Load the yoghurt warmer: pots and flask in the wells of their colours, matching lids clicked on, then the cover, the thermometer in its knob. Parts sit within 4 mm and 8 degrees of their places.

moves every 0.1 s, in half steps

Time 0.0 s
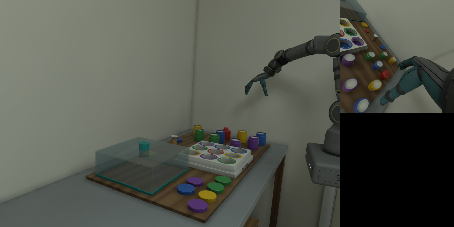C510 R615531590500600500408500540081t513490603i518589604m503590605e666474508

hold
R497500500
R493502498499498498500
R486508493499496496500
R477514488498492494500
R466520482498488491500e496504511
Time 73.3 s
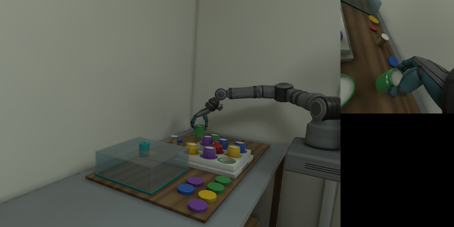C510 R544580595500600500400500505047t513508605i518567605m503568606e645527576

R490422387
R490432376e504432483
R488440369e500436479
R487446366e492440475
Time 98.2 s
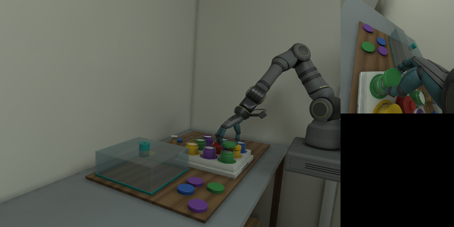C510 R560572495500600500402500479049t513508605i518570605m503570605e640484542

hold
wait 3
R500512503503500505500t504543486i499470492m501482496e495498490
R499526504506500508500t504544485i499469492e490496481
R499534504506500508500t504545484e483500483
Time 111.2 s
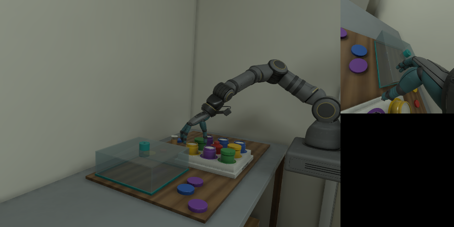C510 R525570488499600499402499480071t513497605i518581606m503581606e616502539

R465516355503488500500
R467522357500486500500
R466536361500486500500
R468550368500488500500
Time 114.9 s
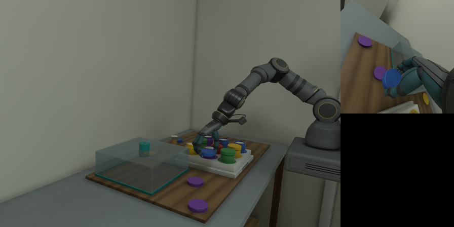C510 R535574474499600500405499468050t513505605i518567605m502567605e614500534

R602492620500496497500
R601494619e607446572
R600494621e612458569
R600494621e618468565
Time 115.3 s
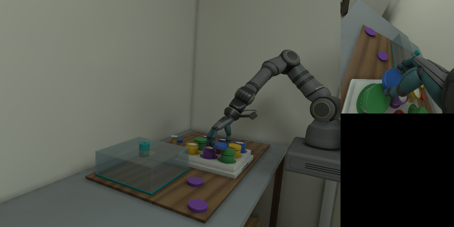C510 R552573494500600500406500466049t513505605i518567605m502567605e631491545

R600494621501498498500e624482568
R601494619
R599492618500496500500
R598492617
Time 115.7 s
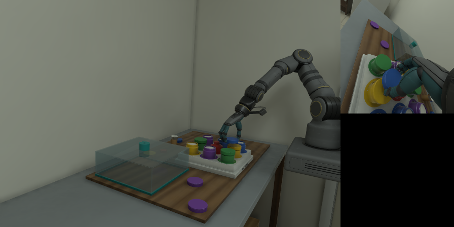C510 R566572510500600500406500465049t513505605i518567605m502567605e650488555

R593492613
R579492598500498500500
R563492577e604558544
R540498549e566542527
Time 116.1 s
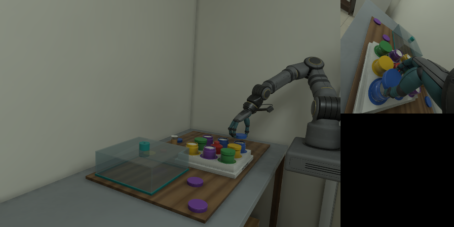C510 R580571527500600500407500464049t513505605i518567605m502567605e670496564

R519504527e532526514
R507506511e509510505
R502506504e499502502
Re497500500
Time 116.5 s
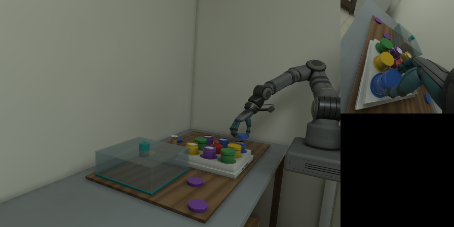C510 R582572529500600500407500464049t513505605i518567605m502567605e674499566

hold
R499500502
R499500502
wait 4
R500500500
hold
Rt501537492m502484496
hold
hold
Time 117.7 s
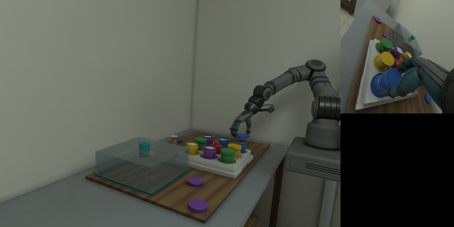C510 R582572529500600500407500464050t513505605i519567605m504567605e674499566

R493502499t502543488i498472492m501482495
R488506498t503544487i498471491
R488514498m500481494
R493522499t504544487
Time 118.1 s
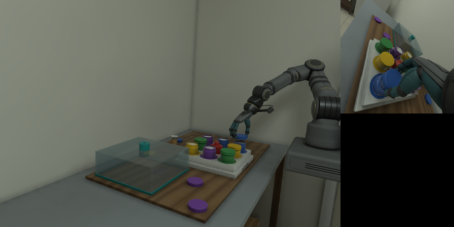C510 R580573528500600500407500464049t512505605i518567605m504567605e672498566

R498528499
R500532500
R500532500
R500530500
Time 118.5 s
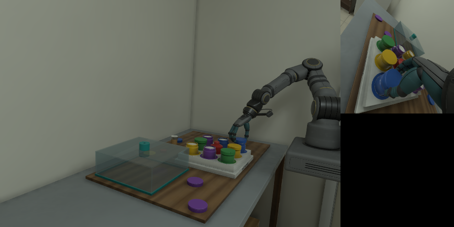C510 R580577528500600500407500464049t512505605i518567605m503567605e670497565

R500528500
R500526500
R502524501
R500526503
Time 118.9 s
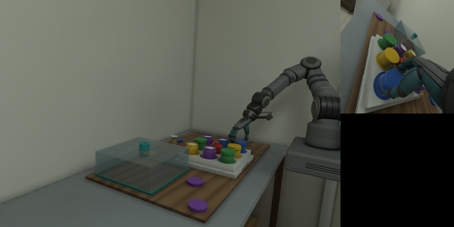C510 R580581528499600500407499464049t512504604i518566605m503566605e667496565

Rt505546487i499472492m501484496
R500520503
R502506504500500497500
R502494504
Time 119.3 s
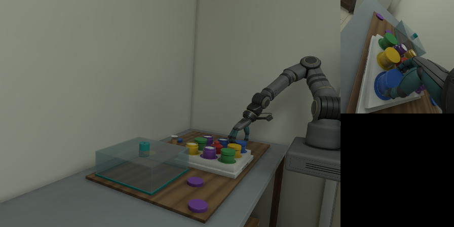C510 R580581528499600500407499464049t512504604i518565604m503566604e667495564

R502484504
R500476503
R500476503
hold
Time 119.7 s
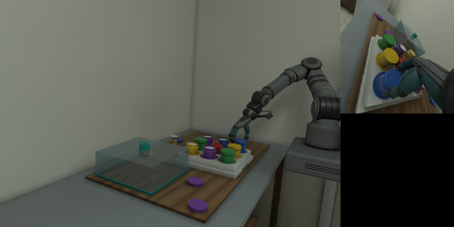C510 R580579528500600500407500464049t512505604i518566605m503566605e669496565

hold
hold
hold
hold
R500508500
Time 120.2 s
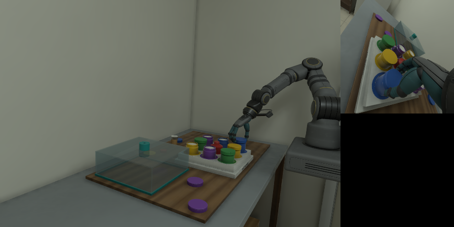C510 R580578528500600500407500464049t512505604i517566605m503566605e670497565

R499518502t502535493i500478495m501487497
R497520500t500512500i500492499m500495499
R497516500t500499500i500501500m500501500
R500508500t500499500i499501500m500501500
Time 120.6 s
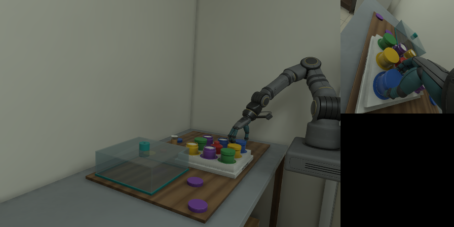C510 R580580528500600500407500464052t512503604i518567605m503567605e668496565

R500500500t500499500i499502500m500502500
R500482500t500499500i499502500m500503500
R495458496t500497500i500507500m500506500
R480432480t501494499i500512500m500511500
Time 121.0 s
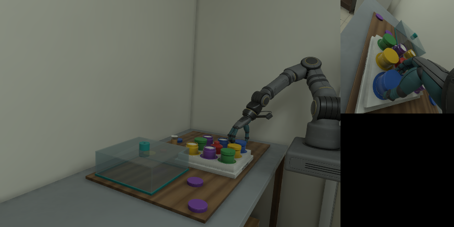C510 R580579528500600500407500464058t512500604i517570605m503570605e668496565

R462420458t501495500m501510500
R439436430500502500500t501498500e437472476
R420462409t500501501e398460456
R410488395t500503500
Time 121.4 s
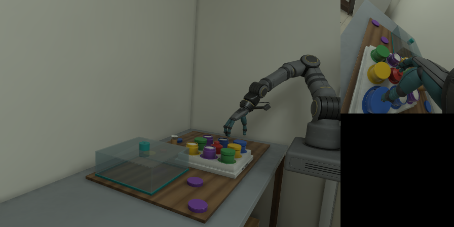C510 R572569520500600500407500464072t513496604i518580605m504580605e662493562

R405504389500502500500t500502500
R404512387499502502500
R402516386499504502500e370496422
R402516386e376514427
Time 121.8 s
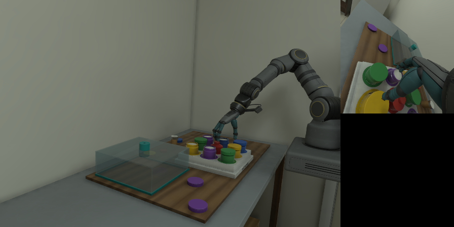C510 R558570503501600500406501465070t513498604i518581605m504580605e641488551

R402518386e381530431
R402522386e385544429
R404528387500504503500e389556427
R406538392
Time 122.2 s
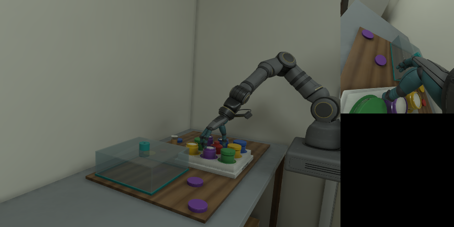C510 R543573485501600500406501466070t513498604i518581605m504580605e623494541

R409550394
R417570403
R428586418500502500500
R450592442
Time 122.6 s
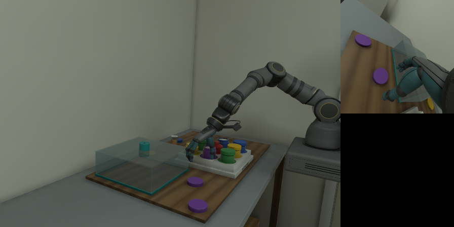C510 R529581470501600500405500468070t513498604i518581605m504580605e609506529

R469584466
R486558486
R495532496
hold
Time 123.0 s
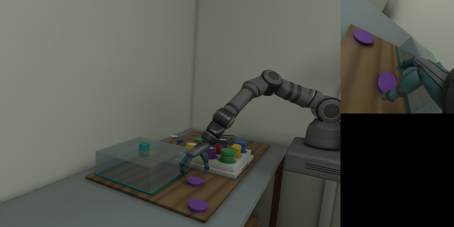C510 R525592465501600500405501468070t513498604i518581605m504580605e604514523

hold
hold
R500500503
hold
hold
R500498503
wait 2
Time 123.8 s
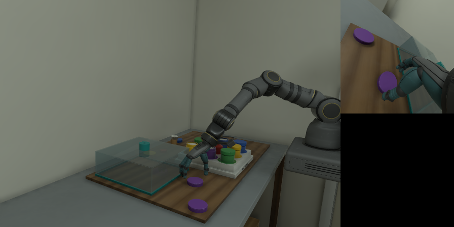C510 R525593465501600500405500468070t513498604i518581605m504580605e604514523

R502508504
R503520505
R503530505
R503534503t500504500i500496500m500497500
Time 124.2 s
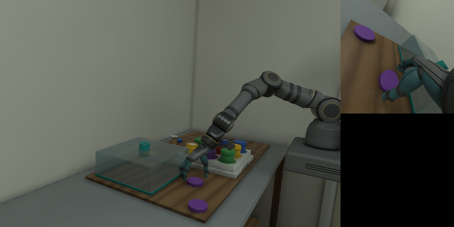C510 R525595466501600500405500468070t513498604i518581605m504580605e603515523

R502526501t500506500i500494500m500495500
R502518501t500506500i500494500m500495500
Rt500506500i500494500m500495500e497508503
Rt500506500i500494500m500495500
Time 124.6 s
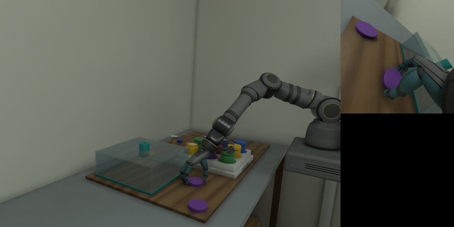C510 R525599465501600500405500468057t513505604i517573605m504574605e603516522

Rt500506500i500494500m500495500
Rt499500500i500499500m500495500
Rm500495500
R500494503t501515500i500491500m500496500
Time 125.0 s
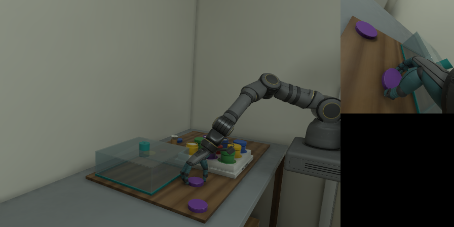C510 R525599465500600500405500468055t512504604i518572605m504570605e603517522

R500478503t502531495i500481498m500493499
R500456506t503542489i500475495m500489497
R506422518502502501500i499475495m500488497
R510396535500506500500i499473495m500486497
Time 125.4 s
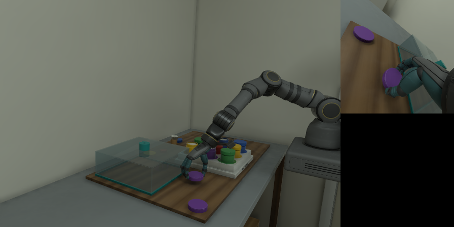C510 R525594466500600500405500469050t512508604i518571605m504571605e604514524

R518388562500510500500i499473494e546430552
R525396589500512500500t504538489e556430563
R532416614500516500500e564432570
R535436629500518500500e570436569
